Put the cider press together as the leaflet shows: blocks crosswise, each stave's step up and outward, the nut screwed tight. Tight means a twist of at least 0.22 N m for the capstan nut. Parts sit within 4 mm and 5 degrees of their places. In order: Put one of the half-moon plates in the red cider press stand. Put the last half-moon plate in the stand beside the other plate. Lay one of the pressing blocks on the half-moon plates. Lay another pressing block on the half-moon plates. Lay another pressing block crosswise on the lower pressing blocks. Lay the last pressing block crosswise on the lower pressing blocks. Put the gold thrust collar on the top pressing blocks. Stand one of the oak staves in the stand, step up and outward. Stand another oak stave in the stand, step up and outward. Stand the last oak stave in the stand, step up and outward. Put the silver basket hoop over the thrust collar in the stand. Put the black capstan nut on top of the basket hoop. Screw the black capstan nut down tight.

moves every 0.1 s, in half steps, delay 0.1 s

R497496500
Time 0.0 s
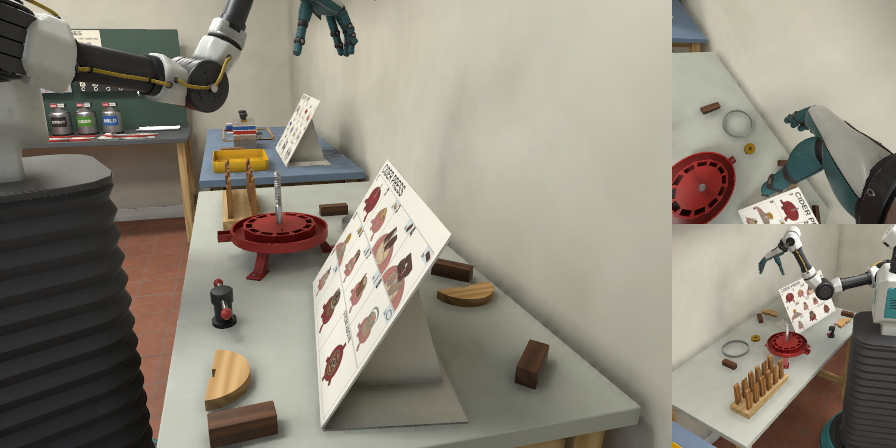C519 R492496523500600500580500560096t515488623i521606624m504606625r487607622l472604602e432511488

hold
Ri501500500r500489501l500498501
Ri502500500m501500500r500458494l502476507
Ri502500500m502500500r502437467l506446496
Rm502500500r503450448l507439468
Rr502477457l505462455
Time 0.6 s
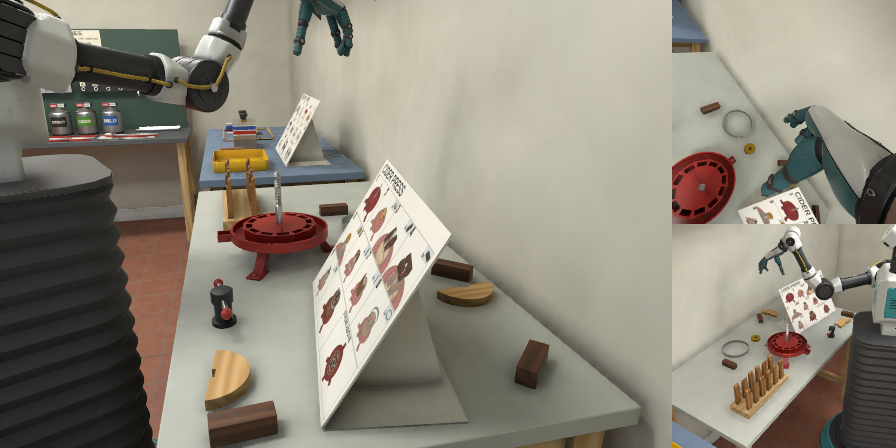C519 R492496523500600500580500560096t515488623i523605624m505606625r488550602l476562605e433511487

Rl501489465
Rl500500486
R496498501r500500498l500501494
R499504490501502499500r500500498
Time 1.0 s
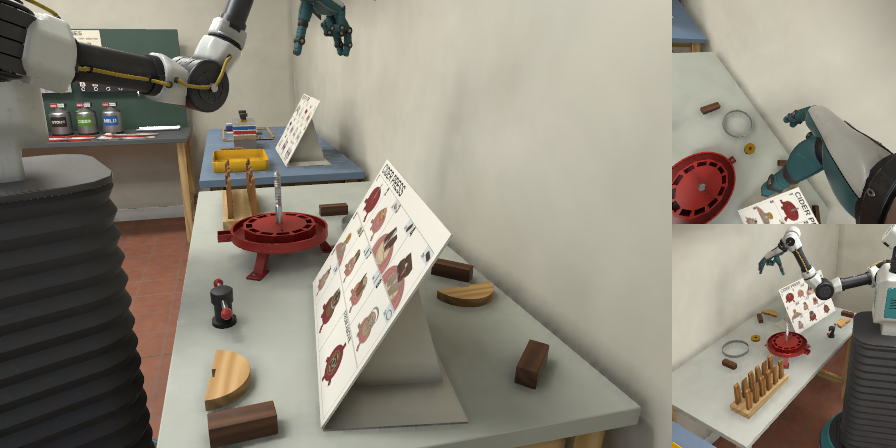C519 R492496523500600500580500560096t515488623i523606624m506606625r490539571l478538563e433511488

R502512473504504496500r500500498
R508524448509506492500r500500498
R513536424513508490500
R517546407514510489500r500500498
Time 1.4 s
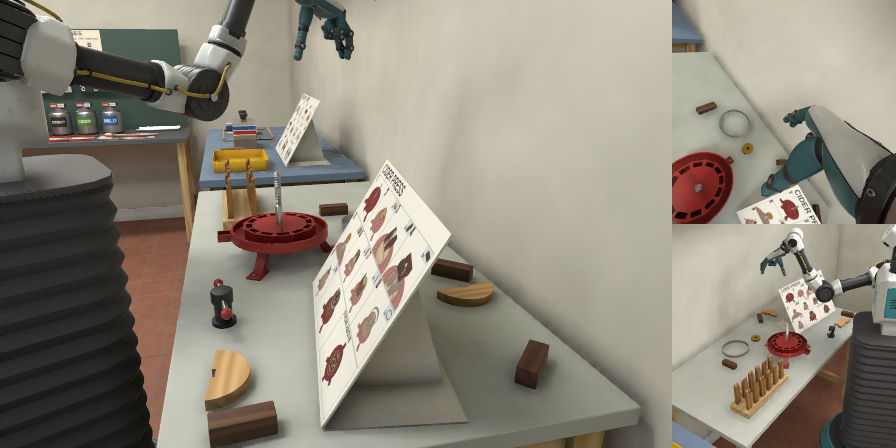C519 R493499518503600503581496558096t515488623i523606624m506606625r490539568l478539560e433517485

R517548399514510489500r500501499
R517548399514508489500r500501499
R517546396513508490500
R514542401509508495500
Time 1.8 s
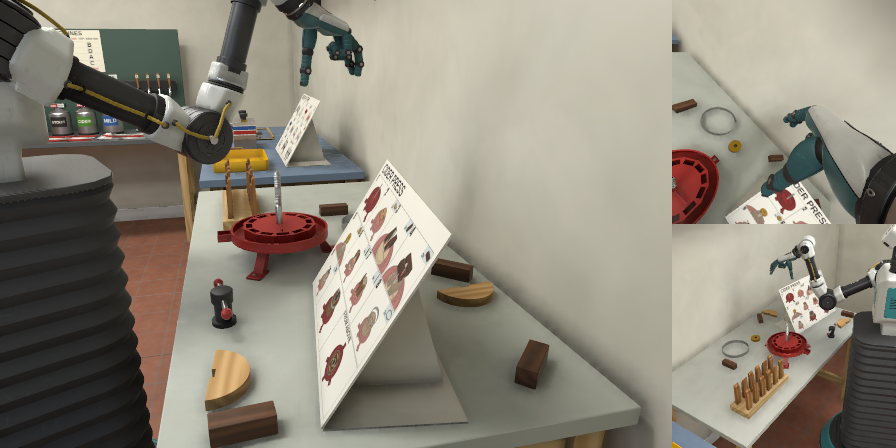C519 R497509498512598514584483551096t515488623i523606624m506606625r490540567l478539560e437535470

R511538404506506497500
R506530422504502502500
R503522442
R501510469
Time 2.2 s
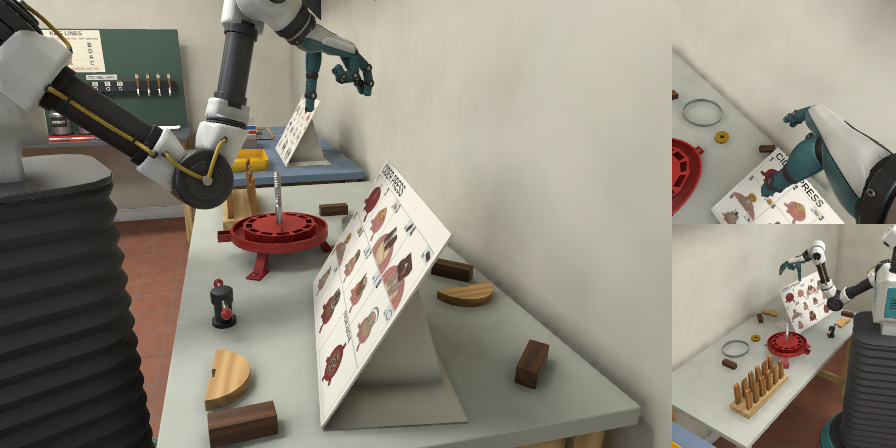C519 R501518477514597519586478547096t515488623i523606624m506606625r490540566l478539560e444548437

R499502490
hold
hold
hold
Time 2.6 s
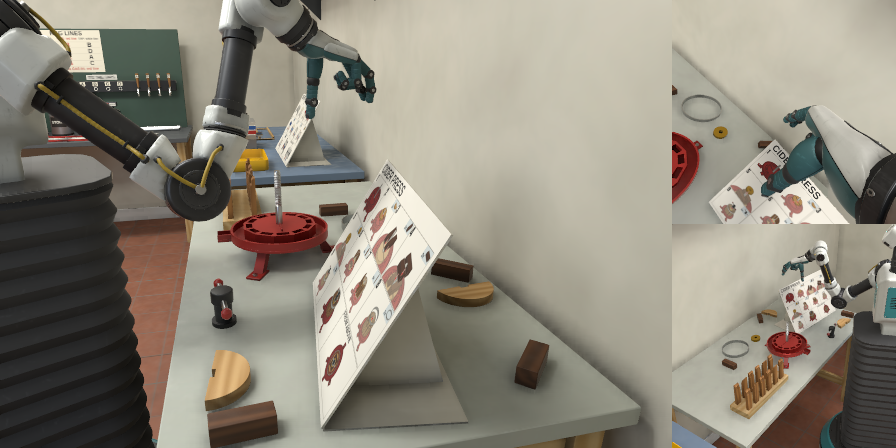C519 R501519475514597519586479547096t515488623i523606624m506606625r490540566l478539560e444548433

hold
hold
R494494500
hold
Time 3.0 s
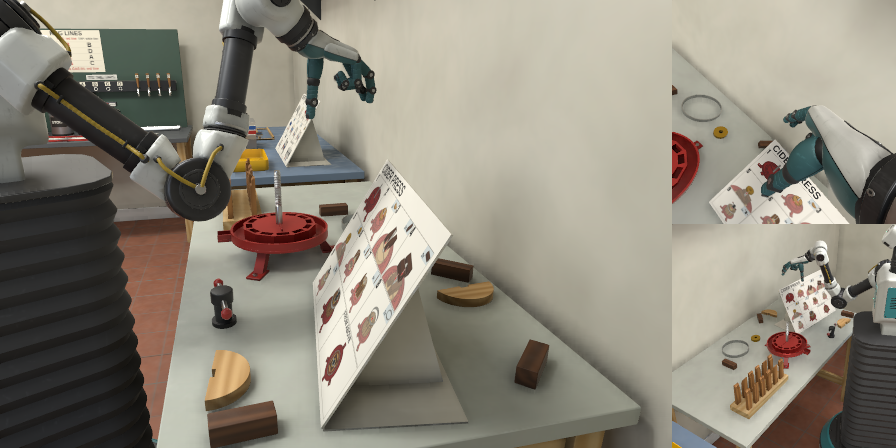C519 R501519475514597519586479547096t515488623i523606624m506606625r490540566l478539560e444548433

hold
hold
hold
B501502505
B505509518
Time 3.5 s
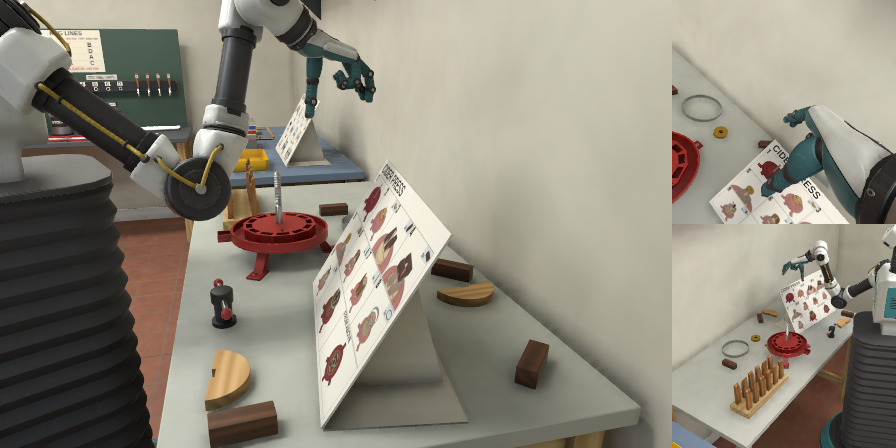C519 R501519475514597519586479547096t515488623i523606624m506606625r490540566l478539560e444548434

B511518536
B515525552
B517529560
B516529560
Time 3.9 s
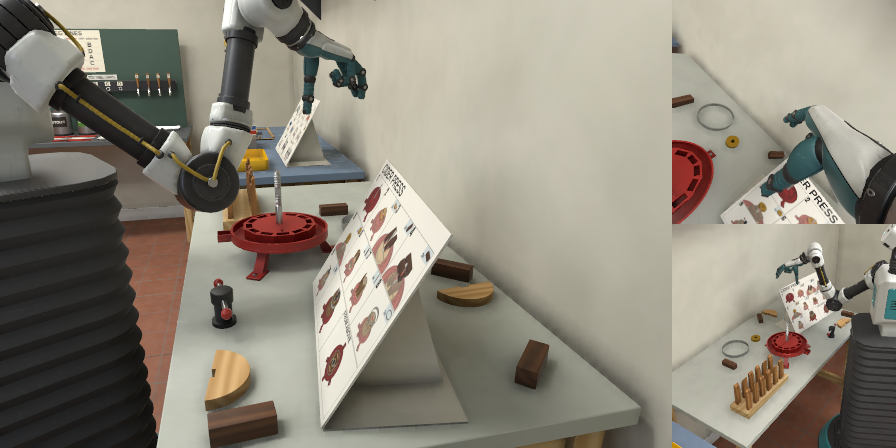C519 R496519500512597521580479556096t515488623i523606624m506606625r490540566l478539560e445548458

B514524550
B509516534
B505508517
B505506515
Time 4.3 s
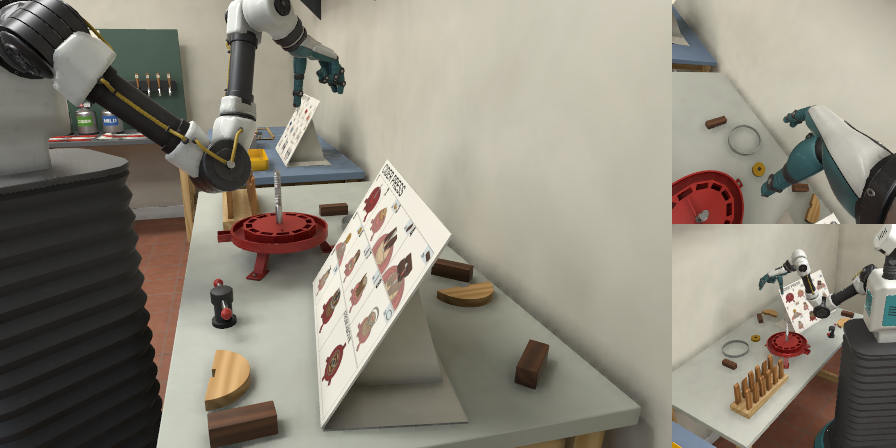C519 R488519529509597521572479566096t515488623i523606624m506606625r490540566l478539560e444548474

B511511528
B518519546
B522524557
B523525561
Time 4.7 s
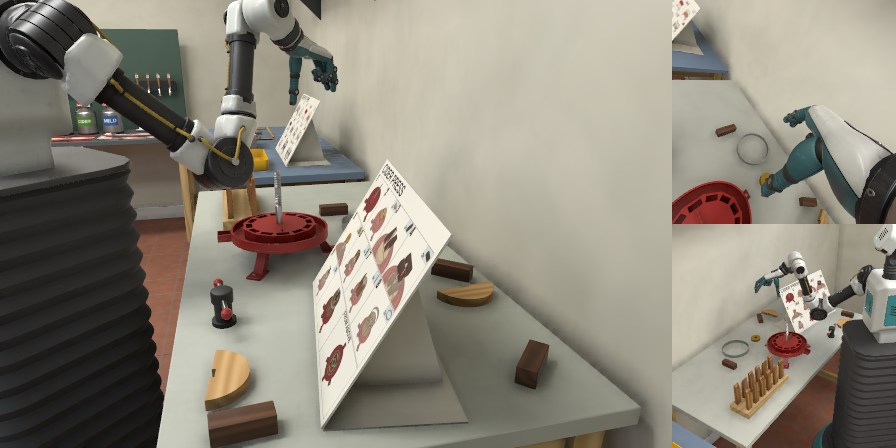C519 R482519546507597523566478572096t515488623i523606624m506606625r490540566l478539560e441548496

B521523555
B516517542
B509509523
hold
